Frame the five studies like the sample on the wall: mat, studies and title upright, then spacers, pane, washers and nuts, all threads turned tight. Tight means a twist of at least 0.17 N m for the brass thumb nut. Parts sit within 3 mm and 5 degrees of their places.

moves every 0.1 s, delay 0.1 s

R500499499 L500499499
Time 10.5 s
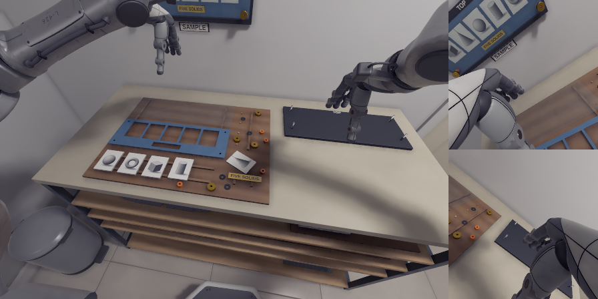C548 R567572339500600500510500599104t509490633i525612635m507613635r489613631e642543281 L461557386500600500489500401104t509510633i525388635m507387635r489387631e386546323

hold
Lr499511501
Lr499545493
Li501500500r500563468
Lr501555443
Lr502526449
hold
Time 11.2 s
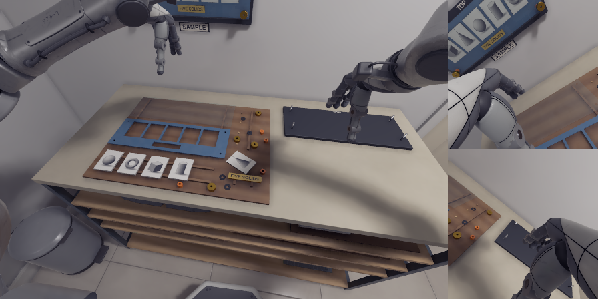C548 R567572339500600500510500599104t509490633i525612635m507613635r489613631e642543281 L461557386500600500489500401104t509510633i526388635m507387635r488452600e386546323

Lr500500492
Lt500498501i500501500r500499498
L498503497t501494501i500504501m500504500
L497510494t501491501i500508501m500507500
L494521490500501500500t502490500i500510500m500510500
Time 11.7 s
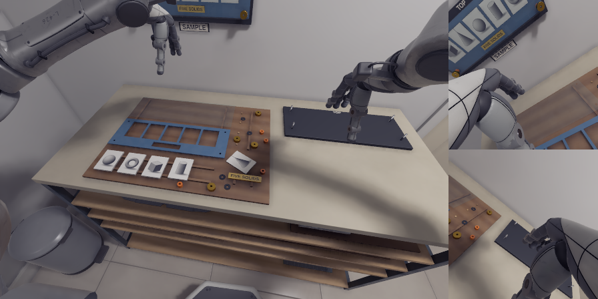C548 R567572339500600500510500599104t509490633i525612635m507613635r489613631e642543281 L461558386500600500489500401104t509509633i526389635m507388635r489456572e386546323

L490532485t501493500i500511500m500511500
L488541481500501500500i500509500m500511500
L488545480500501500500t500498499i500509500m500511500
L488546480500502500500t501495500i500510500m500511500
L487546480t501491500i500510500m500510500
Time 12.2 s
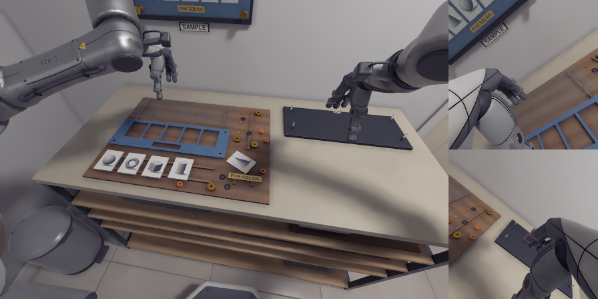C548 R567572339500600500510500599104t509490633i525612635m507613635r489613631e642543281 L456576378500600501488500401077t511498634i526405636m506405635r489456572e377556316

L488546480499501500500t502490500i500503500m500505500
L488546480499501500500t502490500i500503500m500503500
L489546481500502500500t500498500i500504500m500503500r500500499
L490545484t500489499i499509499m500508499r500500497
L493537489t500499500i500501500m501500500r501500500e492517484
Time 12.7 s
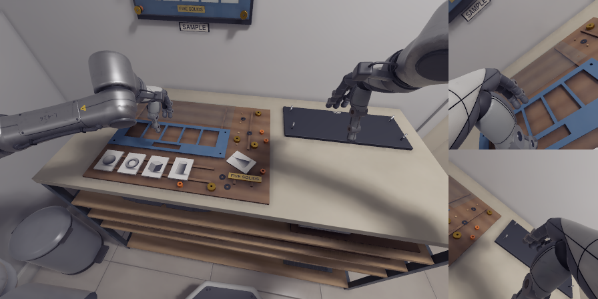C548 R567572339500600500510500599104t509490633i525612635m507613635r489613631e642543281 L450601368500600500485500401055t513486634i526414636m506414635r489456572e368568303

L497526494t500496500i500500499m501500500
L500514497t500502500i500496500m500496500r500500501
L500505499t500501500
hold
hold
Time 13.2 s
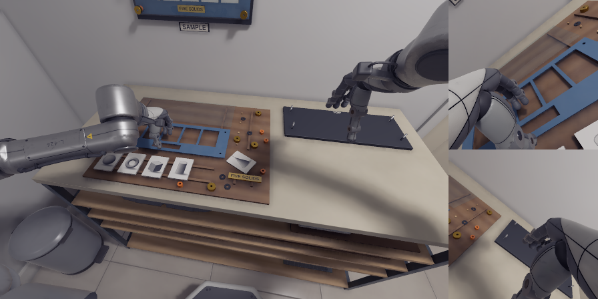C548 R567572339500600500510500599104t509490633i525612635m507613635r489613631e642543281 L448614365500600500484500401051t513483634i525416635m507415635r489456571e366574298

L500499499
hold
hold
L500498498
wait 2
L500500499
L500506499
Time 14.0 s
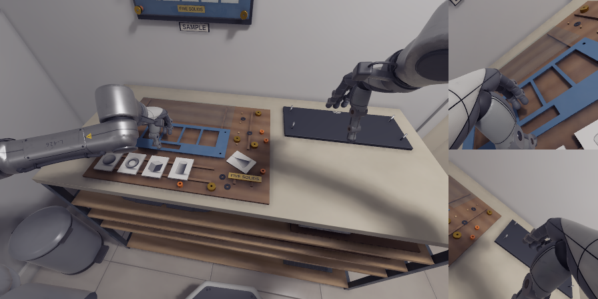C548 R567572339500600500510500599104t509490633i525612635m507613635r489613631e642543281 L448613365500600500484500401052t513483634i525415635m507415635r489456571e366574298

L501512499500501499500
L501516500
L500517499t500498500i500501500m500501500
L500513499t501494500i500505500m500505500
L500506499t501491500i500508500m500508500
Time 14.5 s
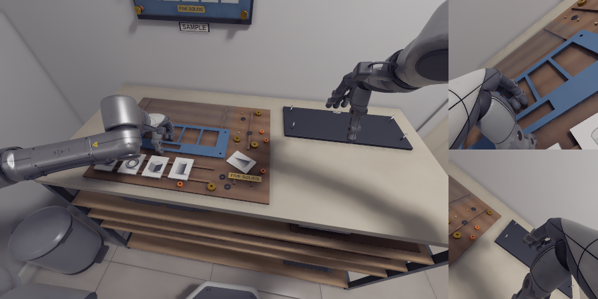C548 R567572339500600500510500599104t509490633i525612635m507613635r489613631e642543281 L448621365500600500483500401051t513482634i525416635m507415635r489456571e366578296

L500502499t501495500m500510500
Lt500501500i500505500m500504500
Lt500497500i500501500m500499500
Lt501490498i500502499m500500499r500500498
Lt502483497i500504499m500503499r500500497
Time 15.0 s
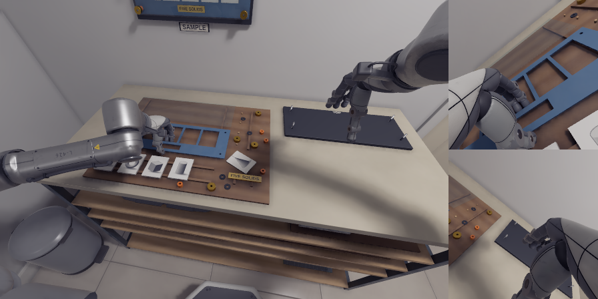C548 R567572339500600500510500599104t509490633i525612635m507613635r489613631e642543281 L448622365500600500484500401041t514479634i525422636m507421635r489456571e366579296

Lt501485497i500506499m500506499r500500497
L500498499t501486497i499508499m500508498r500500497
L500493499t501487498r500500497
L500486499t501487498r500500497
L500475499t501487497r500499497
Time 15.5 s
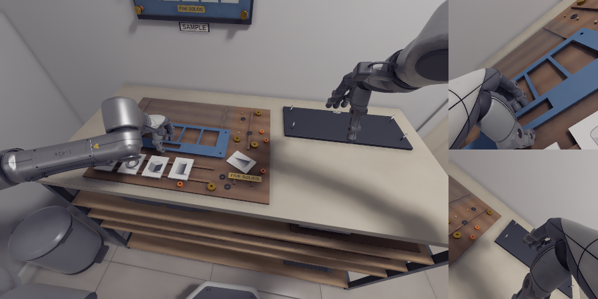C548 R567572339500600500510500599104t509490633i525612635m507613635r489613631e642543281 L448620365500600500484500401038t514476634i525422635m507421635r489456566e366579296

L500467499t501486497r500499497
L500470499t501486497r500499497
L500480499t501486497r500499497
L500490499t501486497
Lt501486497r500499498
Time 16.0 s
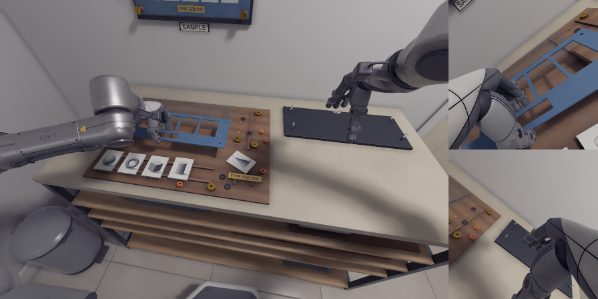C548 R567572339500600500510500599104t509490633i525612635m507613635r489613631e642543281 L448608365500600500484500401038t514476634i525422635m507422635r489455561e365572298

Lt501486497r500499499
Lt501486497
Lt501486497
Lt501486497 B500494499
Lt501486497 B501484499
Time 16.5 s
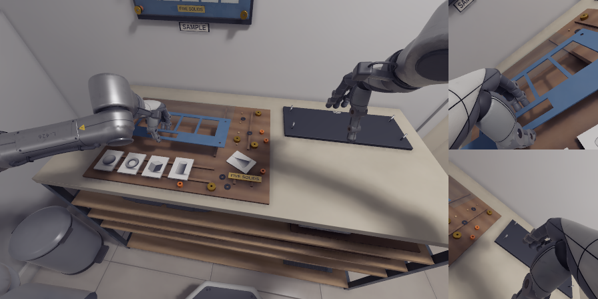C548 R567572339500600500510500599104t509490633i525612635m507613635r489613631e642543281 L448607365500600500484500401038t514476634i525422635m507422635r489454560e365571299

L502498499t501486497 B502473498
Lt501486497 B502463497
Lt501486497 B502453495
Lt501486497 B503445495
Lt501486497 B503439495
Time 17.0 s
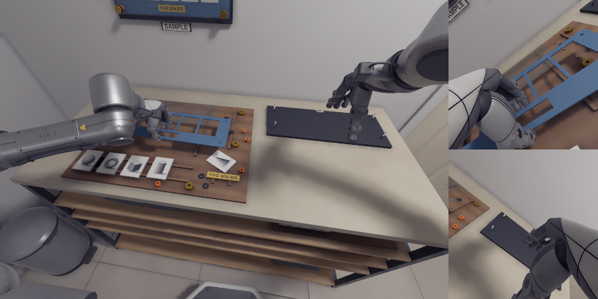C548 R567572339500600500511500599104t509490633i525612635m507613635r489613631e640543281 L449607365501600500484500401038t514476634i525422635m507422635r489454560e363571299

Lt501486497 B503435494
Lt501486497 B503433493
Lt501486497 B504432493
Lt501486497 B503434494
Lt501486497 B503437495
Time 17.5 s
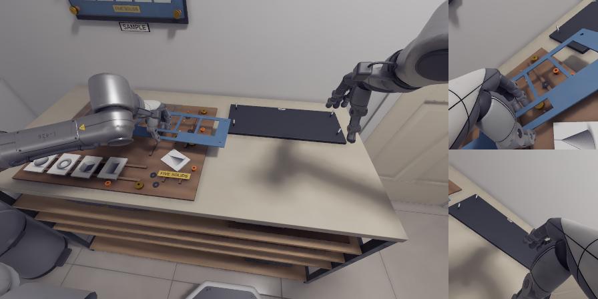C548 R567572339500600500510500599104t509490633i525612635m507613635r489613631e638543282 L448607365500600500484500401038t514476634i525422635m507422635r489454560e361571298

Lt501486497 B503443495
Lt501486497 B503450495
Lt501486497 B502459496
Lt501486497 B502469497
Lt501486497 B501480498
